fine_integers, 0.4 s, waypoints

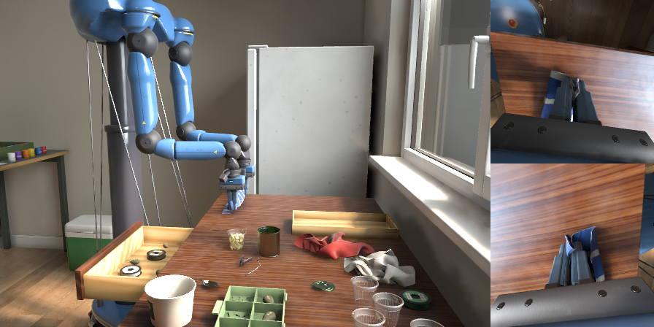R 403 -148 775, 2 0 -100, -100 1 -2, 7. L 402 100 774, 2 0 -100, 100 -1 2, 10. Base. Camera 716 -1664 1215, -17 97 -17, 99 17 0
40280,-14765,77504,-22032,22220,-251,715,40245,9992,77373,22185,22043,121,1016,0,0,0

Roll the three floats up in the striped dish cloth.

42939,-14599,82234,-21338,21523,-1788,526,42898,10018,82099,21454,21314,1556,825,15,0,1
